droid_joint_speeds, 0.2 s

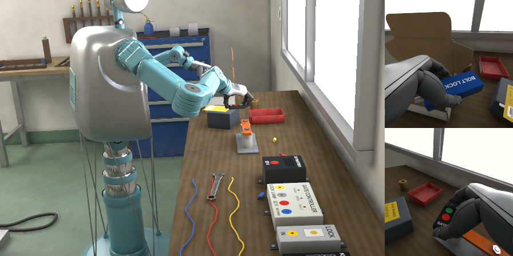R joints 44 65 -52 130 34 -53 87, 481 -193 145, 16 51 -85, 98 -18 7, 61, tips 16 7 125, 21 80 125, 3 86 126. L joints 30 47 -25 118 47 -60 63, 521 191 145, 11 -61 -79, -98 -17 0, 44, tips 15 -17 124, 21 -75 125, 4 -76 125. Torso joints 297. Base. Camera -315 -1963 713, 30 90 -32, 94 -34 -6

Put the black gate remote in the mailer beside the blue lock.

[-0.01, 0.02, 0.00, 0.01, 0.00, 0.02, 0.01, 0.52, -0.005, -0.004, 0.000, 0.000, 0.000, 0.000, 0.006, 0.001, -0.001, 0.00, 0.00, 0.00, 0.02, -0.01, -0.01, 0.01, 0.70, 0.000, 0.000, 0.000, 0.000, 0.000, 0.000, 0.000, 0.000, 0.000, 0.000, 0.004, 0.193, -0.15]
